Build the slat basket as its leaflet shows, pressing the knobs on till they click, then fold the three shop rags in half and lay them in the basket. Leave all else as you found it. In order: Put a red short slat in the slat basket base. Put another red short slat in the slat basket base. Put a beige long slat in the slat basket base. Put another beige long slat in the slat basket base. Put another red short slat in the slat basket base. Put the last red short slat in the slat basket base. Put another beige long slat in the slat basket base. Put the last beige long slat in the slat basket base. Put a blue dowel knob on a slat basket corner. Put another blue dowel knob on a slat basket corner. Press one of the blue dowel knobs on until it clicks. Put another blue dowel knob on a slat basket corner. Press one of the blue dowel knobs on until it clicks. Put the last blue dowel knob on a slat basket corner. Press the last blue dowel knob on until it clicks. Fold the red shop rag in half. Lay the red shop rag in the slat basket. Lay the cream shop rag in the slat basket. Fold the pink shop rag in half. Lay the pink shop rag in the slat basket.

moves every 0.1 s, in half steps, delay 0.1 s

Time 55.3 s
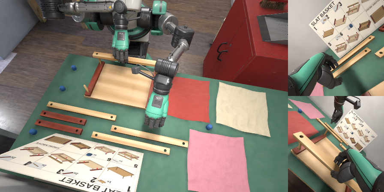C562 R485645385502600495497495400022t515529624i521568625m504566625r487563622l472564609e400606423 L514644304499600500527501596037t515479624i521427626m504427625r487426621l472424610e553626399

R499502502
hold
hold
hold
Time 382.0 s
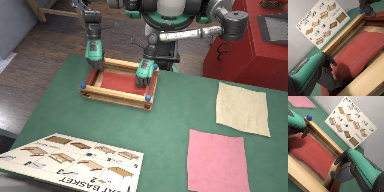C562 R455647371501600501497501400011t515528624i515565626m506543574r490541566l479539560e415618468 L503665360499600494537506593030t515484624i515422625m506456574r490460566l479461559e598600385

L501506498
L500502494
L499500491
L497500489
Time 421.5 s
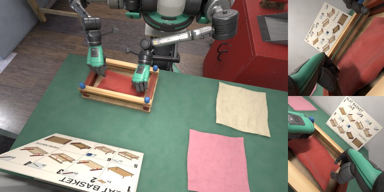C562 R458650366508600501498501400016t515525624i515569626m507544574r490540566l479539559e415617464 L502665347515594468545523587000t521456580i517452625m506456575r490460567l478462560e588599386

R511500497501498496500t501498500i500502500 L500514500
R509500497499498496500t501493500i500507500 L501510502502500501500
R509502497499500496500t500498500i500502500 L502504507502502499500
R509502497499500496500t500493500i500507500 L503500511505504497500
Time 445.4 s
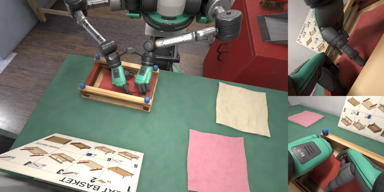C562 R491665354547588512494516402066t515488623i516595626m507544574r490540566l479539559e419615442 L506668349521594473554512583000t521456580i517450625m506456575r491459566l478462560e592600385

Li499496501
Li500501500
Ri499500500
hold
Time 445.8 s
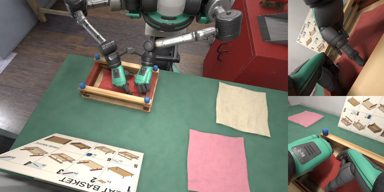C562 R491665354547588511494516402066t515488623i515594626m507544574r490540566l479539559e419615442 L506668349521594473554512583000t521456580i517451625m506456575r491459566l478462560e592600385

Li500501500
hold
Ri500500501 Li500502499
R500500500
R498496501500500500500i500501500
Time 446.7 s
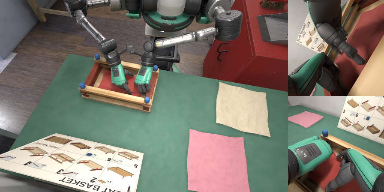C562 R491662355546588511493516401067t515488623i515596626m507544574r490540566l479539559e419615442 L506668348521594473554512584000t521456580i518454624m506456575r491459566l478462560e592600385

R481478507496500507500i500507498 L497504495496500501500i500499500
R470480510495500509500 L497504491493500502500i499497501
R462480514496498511500 L497504491493498502500e493496502
R459480517496498513500 L495504490493498502500
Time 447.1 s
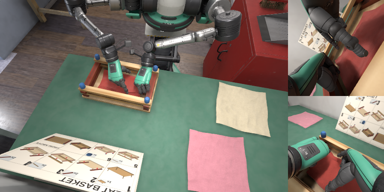C562 R486658356541591508493512401071t515488623i515604624m507544574r490540566l479539559e418614446 L506668347520593470553516583000t521456580i518456623m506456575r491459566l478462560e592600385

R457478516496498513500 L495504488493498502500i499496501
R457480516496498513500 L495504488493498502500i499496501
R458480514496498513500 L497504489493498502500
R458482514495498515500 L497502489493498502500i499495502
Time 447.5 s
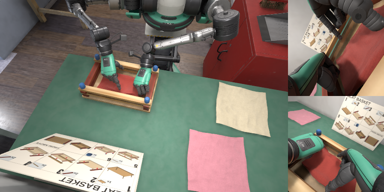C562 R477654360532595506494508401071t515488623i515604624m507544574r490540566l479539559e416614452 L505668345519592466551520583000t521456580i518455623m506456575r491459566l478462560e590600386

R460482515495498515500 L497502489493498502500
R460484515496498513500 L497500491493498502500i499494502
R460490513498498514500 L497494495
R461494511497498516500 L499488498498500501500i499496501
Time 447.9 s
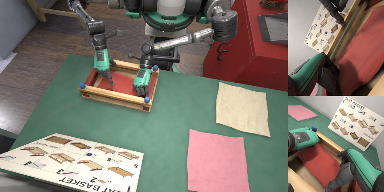C562 R468651362522598502494504400071t515488623i515604624m507544574r490540566l479539559e415615458 L504668342518591462550525583000t521456580i517451625m506456575r491459566l478462560e589600386

R461498511499498516500 L500482500i500499500
R461498511499500516500 L499480504502500501500i500502499
R461500511499500516500 L497474510509498505500i500502500
R464500510499498516500 L496468513514496509500i500499500
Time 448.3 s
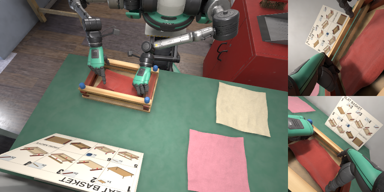C562 R459650365510599501494502400071t515488623i515604624m507544574r490540566l479539559e415616462 L504665343518591463550525583000t521456580i517453624m506456575r491459566l478462560e589599386

R470500510500498515500 L495464515516496509500i500499500e511482504
R479500506499500510500 L493464517519496508500e510486503
R491500503 L492464519520496508500e510494501
L492464519520494510500e508496500
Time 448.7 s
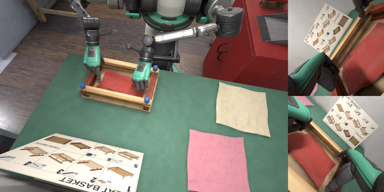C562 R453651366502600500495500400071t515488623i515604624m507544574r490540566l479539559e415617465 L502658347512596474546517587000t521456580i517452624m506456575r491459566l478462560e592597386

L495464517520494510500e508490502
L495466517520496510500
L493462517520496510500
L493468517518496510500
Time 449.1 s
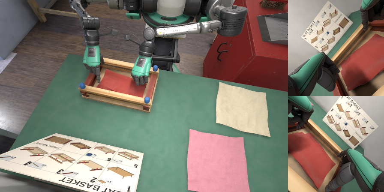C562 R453650366501600500495500400071t515488623i515604624m507544574r490540566l479539559e415617465 L500650351506599489542508590000t521456580i517452624m506456575r491459566l478462560e594595386

L493474515517496507500
L496480511511498505500
L498490506505498504500
hold
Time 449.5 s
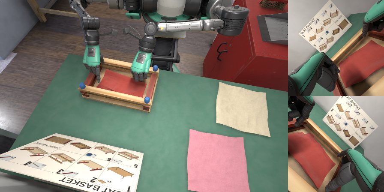C562 R453650366501600500495500400071t515488623i515604624m507544574r490540566l479539559e415617465 L499645354501600498540501592000t521456580i517452624m506456575r491459566l478462560e595595386

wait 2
Li500501500
Lt500500511i499490503
Lt498512533i498475504
Lt495539543i498455502
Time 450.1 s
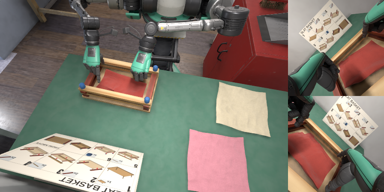C562 R453650366501600500495500400071t515488623i515604624m507544574r490540566l479539559e415617465 L499645354500600499539501592000t521456583i517450625m506456575r491459566l478462560e595595386

Lt495551531i499456498l501499500
Lt497542511
Lt498523498i500484496
Lt499510498
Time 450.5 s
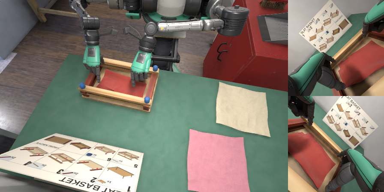C562 R453650366501600500495500400071t515488623i515604624m507544574r490540566l479539559e415617465 L499645354500600499539501592059t516503626i515401626m506456575r491459566l478461560e595595386

hold
hold
hold
hold
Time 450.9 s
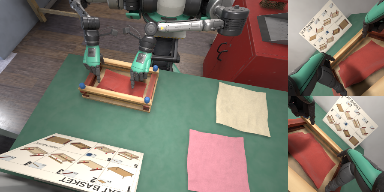C562 R453650366501600500495500400071t515488623i515604624m507544574r490540566l479539559e415617465 L499645354500600499539501592072t515513622i515395624m506456575r491459566l479461560e595595386

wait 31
L502508501t500497501i500502500
L504518501498500501500t500495502i500503501
L504532499493500502500t500493503i500503501
L506540500491500501500t500486503i500509502m500501497r499500498l500500498
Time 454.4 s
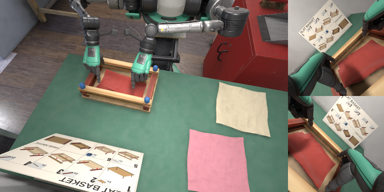C562 R453650366501600500495500400071t515488623i515604624m507544574r490540566l479539559e415617465 L499648354500600497539502592066t515509624i515399625m506456575r491459566l479461560e595596386

L506544500491500501500t500498500i500501500m500501500r499501500l501500500
L506542500491500501500t500492502i500508502m500500499r500500499l500500499e505510497
L504538501493500502500t501483502i501515501m500500497r500500497l500500497e501508498
L501532502495500503500t501474502i501524501r500500497l501500497e501508498
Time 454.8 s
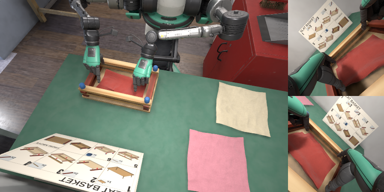C562 R453650366501600500495500400071t515488623i515604624m507544574r490540566l479539559e415617465 L501657353499600491539509592052t515500626i515409628m506457573r490460565l479461559e597599385

L501532502496500501500t501479500m500500497r500500497l501499497
L500526500t501486498i501510498m500500497r500500497l501499498
L500524500498500501500t499509497i498487498m500500504r500500502l500501503
L499518502498500501500t499499498i499497498r500500505l500502503
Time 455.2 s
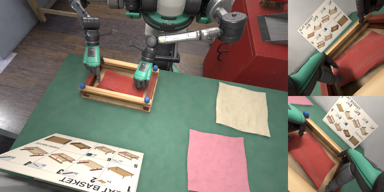C562 R453651366501600500495501400071t515488623i515604624m507544574r490540566l479539559e415617465 L501663353498599489539511591014t516474627i517434628m506456569r490460561l479460555e596601385

L499510502t499493498i499505498m500500502
L500504500t500495499i500505498m500500501r500500502l500500502
L499500496t500505499i500496499m500500501
L500498494498500499500t500501500i500499500
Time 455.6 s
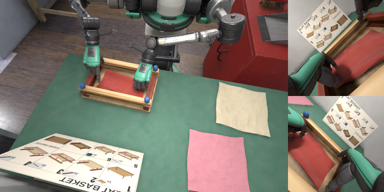C562 R453650366501600500495500400071t515488623i515604624m507544574r490540566l479539559e415617465 L501665353498599488539512591013t515473625i516433626m506457573r490460566l479462559e596602384

L497496495t500504500i500496500
L497496495t500502500i500498500
L497496495t500509500i500491500
L497498495t500501500i499499500
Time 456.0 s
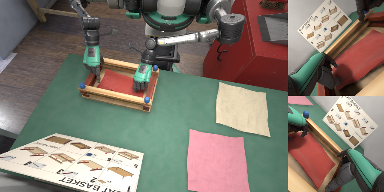C562 R453650366501600500495500400071t515488623i515604624m507544574r490540566l479539559e415617465 L500665352498599487539513591021t515479624i516428626m506457574r490460566l479461560e596603384

L497498495t500505500i499495500
L500496494498500501500t500501500i500499500
L500496494t500508500i500493500
L499496496t500501500i500499500
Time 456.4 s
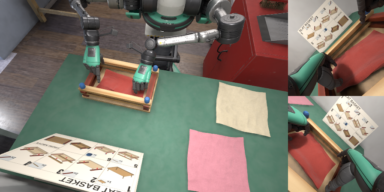C562 R453650366501600500495500400071t515488623i515604624m507544574r490540566l479539559e415617465 L500664351497599486539514591028t515483625i515423626m506457574r490460566l479461560e595603384

L497498495t500506500i500495500
L497498495t500509500i500491500
L497498495
Lt500506500
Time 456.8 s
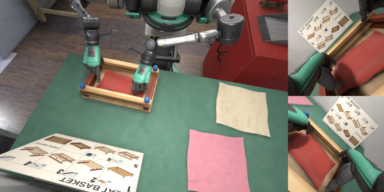C562 R453650366501600500495500400071t515488623i515604624m507544574r490540566l479539559e415617465 L499664350497599486539514591041t515492625i515415626m506457574r490460566l479461560e595603384

hold
L500498500
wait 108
Lt500501500i500498500
L501496502t500500499i500499500
L503494505501500498500t500493500i500506500m500500499r500500499l500499499
L505488506502500494500t500499500i500500499m500499500r499500500l500499500
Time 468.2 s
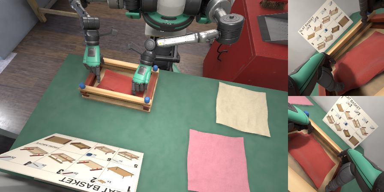C562 R453650366501600500495500400071t515488623i515604624m507544574r490540566l479539559e415617465 L499664349497599486539514591047t515496625i515410626m506457574r490460566l479461560e595603384

L506486508500500492500t500495500i500503499
L505486510500500492500t500496500i500504500m500500501l500500501
L507488512502500494500t500494500i500507500m500500499r500500499l501500500e496480505
L507488511502498494500t501485499i501516499m500500497r501500497l501500498e496482505
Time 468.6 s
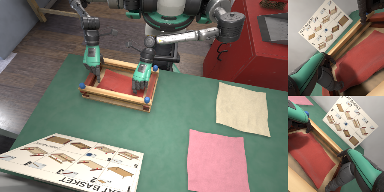C562 R453650366501600500495500400071t515488623i515604624m507544574r490540566l479539559e415617465 L500661351502599486540512591040t515490624i515415625m506456574r489460566l478460560e594601385

L507490511502498492500t500497500i500503500m500501500r501500500l501500500
L505494510502500492500t500498500i500502500m500500501r500500501
L507500511502500492500t500498500i500504500m500500501r500500501l500500501
L507502511502500492500t500499500i500502500m500500501
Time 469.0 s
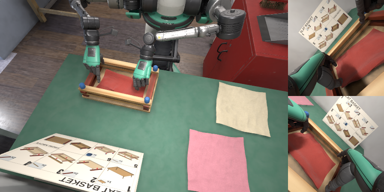C562 R453650366501600500495500400071t515488623i515604624m507544574r490540566l479539559e415617465 L502660353507599488539509592028t515483624i515423625m506457574r490460566l479461559e594598386

L507502512500500492500t500497500i500503500
L507502512500500492500t501488498i501511498m500500498r500500498l500500498
L509502513502500492500t500496500i500504500m500499500r500500501l500501500
L509502511502498492500t499497500i499502500m500500501r500500501
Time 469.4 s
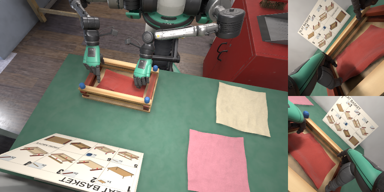C562 R453650366501600500495501400071t515488623i515604624m507544574r490540566l479539559e415617465 L503660356512599489540506592020t515478624i516429625m506457574r490460565l479461559e592597386

L507502511502498492500t500498500i500502500m500500501r500500501
L507502511502500492500t500501501i500500501
L507502511502500494500t500497500i500503500l500499500
L504502507501500496500t501486497i502513497m500500498r500499498l500499498
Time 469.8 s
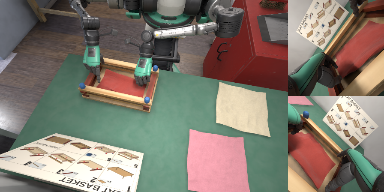C562 R453650366501600500495500400071t515488623i515604624m507544574r490540566l479539559e415617465 L505661358518598491539502592014t515474624i516433625m506456574r490460566l479462559e592597386

Lt500495499i500505499m499500500r499500500l500499500
L502502501501500498500t500503501i499496501m500500501r500500501
L502506501t499508502i498492502
L502510501
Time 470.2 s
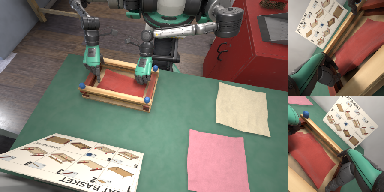C562 R453650366501600500495500400071t515488623i515604624m507544574r490540566l479539559e415617465 L506661359519598491539500592006t515469623i516438624m506457574r490460566l478460559e591597386

L499514502l501501500
L499518502
L500518500
L500518500
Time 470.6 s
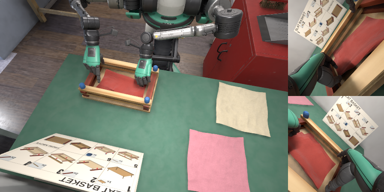C562 R453650366501600500495500400071t515488623i515604624m507544574r490540566l479539559e415617465 L506664359520598491539500592014t515474625i515433625m506456574r490460566l479461559e591598386

L500518500
L500514500
L500510500
Li500499500
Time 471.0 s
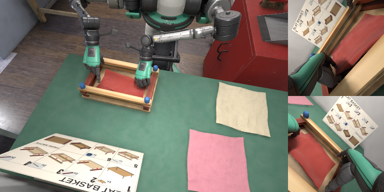C562 R453650366501600500495500400071t515488623i515604624m507544574r490540566l479539559e415617465 L506668359520598491539500592014t515474625i515434625m506456574r490460566l479461559e590600385

hold
hold
hold
Li500498501
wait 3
Lt500497500i500501500
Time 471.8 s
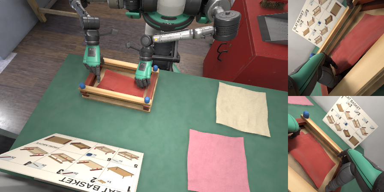C562 R453650366501600500495500400071t515488623i515604624m507544574r490540566l479539559e415617465 L506668359520598491539501592014t515474625i515434625m507456574r490460566l479461559e590600385

Lt500494500i501505500
hold
Lt500495500i501505500
Lt500495500i501506500
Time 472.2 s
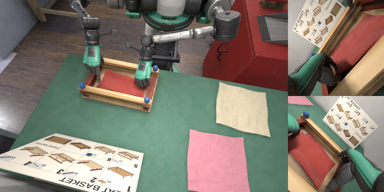C562 R453650366501600500495500400071t515488623i515604624m507544574r490540566l479539559e415617465 L506668359519598491539501592007t515469625i515436626m507456574r490460566l479461559e590600385

Lt500495500i501506500
Lt500495500i501507500
Lt500495500i501508500
Lt500494499i501509499
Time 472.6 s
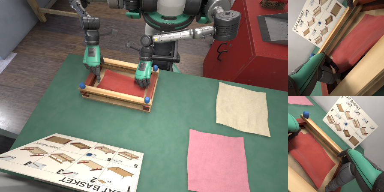C562 R453650366501600500495500400071t515488623i515604624m507544574r490540566l479539559e415617465 L506668359519598491539501592000t515464625i515440627m506456574r490460566l479461559e590600385

Lt500494499i501504498
Lt500493499
hold
Lt501493500
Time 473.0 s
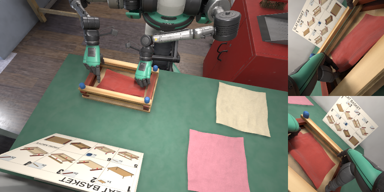C562 R453650366501600500495500400071t515488623i515604624m507544574r490540566l479539559e415617465 L506668359519598491539501592000t514460625i516442626m506456574r490460566l479461559e590600385

Li500502500
Lt501495499
R498500499 Lt502486495i502515496m500500499r500500498
Lt504475490i505526490m500500497r500500497l500500498
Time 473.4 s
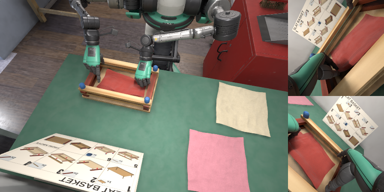C562 R453650366501600500495500400071t515488623i515604624m507544574r490540566l479539559e415617465 L506668359519598491539501592000t513458626i515441627m506456574r490460566l479461559e590600385

Lt505467485i506533484
Lt505466485m500500497r500500497l501500497
Lm500500497r500500497
Lm500500497l501499497
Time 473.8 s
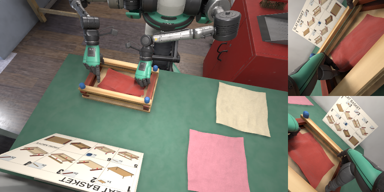C562 R453650366501600500495500400071t515488623i515604624m507544574r490540566l479539559e415617465 L506668359520598491539501592000t514457625i516443626m506456571r490460563l479461557e590600385

Lm500500497r500500497
Lm500500497l500500498
Lm500500497r500500497l500500498
Lm500500497l500500498
Lm500500497r499499498l500499498
Li506532484m500500497
Lm500499498l500499499
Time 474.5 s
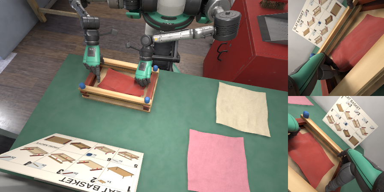C562 R453650366501600500495500400071t515488623i515604624m507544574r490540566l479539559e415617465 L506668359520598491539501592000t514457625i516443626m507456565r490460558l479460552e590600385

Lr500499499l500499499
hold
Lm500500499r500499499l500499499
Lr500498499
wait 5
L502502499
L501496498e501490502
L501492498499500502500
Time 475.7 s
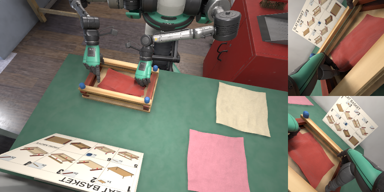C562 R453650366501600500495500400071t515488623i515604624m507544574r490540566l479539559e415617465 L506667359520598491539500592000t513457625i516443626m507455563r490457556l478458550e590600385

L500486500501500502500
L499482502501500502500
L499480502501500504500
L498480501503500505500
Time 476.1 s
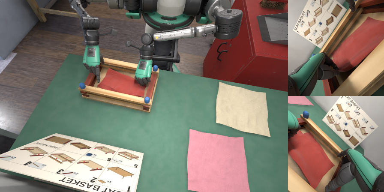C562 R453650366501600500495500400071t515488623i515604624m507544574r490540566l479539559e415617465 L506665359518598492539501592000t513457625i516443626m507455563r490457556l478458550e591598386

L498478499505500506500
L498476499505500506500
L499476502503500505500
L498476501503500505500
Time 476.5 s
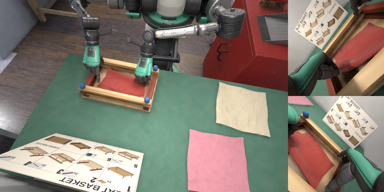C562 R453650366501600500495500400071t515488623i515604624m507544574r490540566l479539559e415617465 L505660359514599494539500592000t513457625i516443626m507455563r490457556l478458550e593597386

L498476501505500506500
L498478501505500506500
L500482500503500505500
L500488500
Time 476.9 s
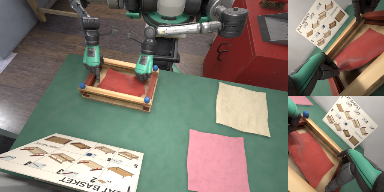C562 R453650366501600500495500400071t515488623i515604624m507544574r490540566l479539559e415617465 L504655359510599497539499592000t513457625i516443626m507455563r490457556l478458550e595597386

L499494502501500502500
hold
hold
L500500500
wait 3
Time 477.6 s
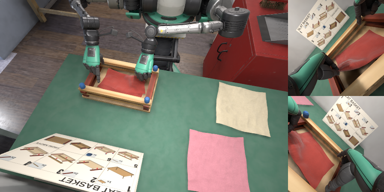C562 R453650366501600500495500400071t515488623i515604624m507544574r490540566l479539559e415617465 L504654359509600497539499592000t513457625i516443626m507455563r490457556l478458550e596597386

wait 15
L499498502
L499496504
L498492506499500502500
L498488508501500504500
L499488510
L498488512501500502500e503490503
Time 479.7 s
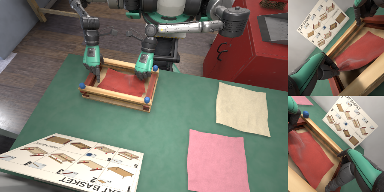C562 R453650366501600500495500400071t515488623i515604624m507544574r490540566l479539559e415617465 L504653360507600497539500592000t513457625i516443626m507455563r490457556l478458550e596596386

L498492512e501492502
L500494513499500502500e501492502
L502498515
L501498517
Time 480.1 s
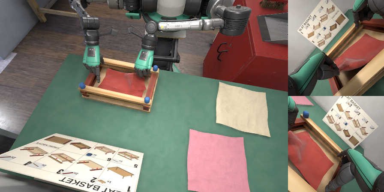C562 R453651366501600500495500400071t515488623i515604624m507544574r490540566l479539559e415617465 L503651363506600498539500592000t513457625i516443626m507455563r490457556l478458550e597595387

L501498517
L502498515
L501498511
L500498506
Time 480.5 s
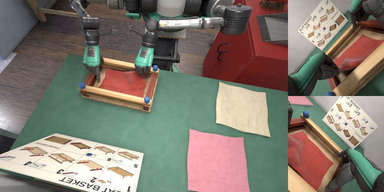C562 R453650366501600500495500400071t515488623i515604624m507544574r490540566l479539559e415617465 L504651366505600497539500592000t513457625i516443626m507455563r490457556l478458550e597594387

hold
hold
L499500502
hold
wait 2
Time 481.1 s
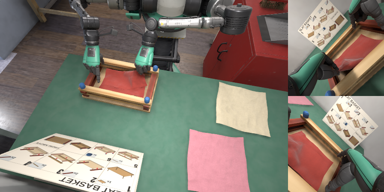C562 R453650366501600500495500400071t515488623i515604624m507544574r490540566l479539559e415617465 L504651367505600498539500592000t513457625i516443626m507455563r490457556l478458550e597594387

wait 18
L501498498
L498500493
L496500484
L496502480
L494502477
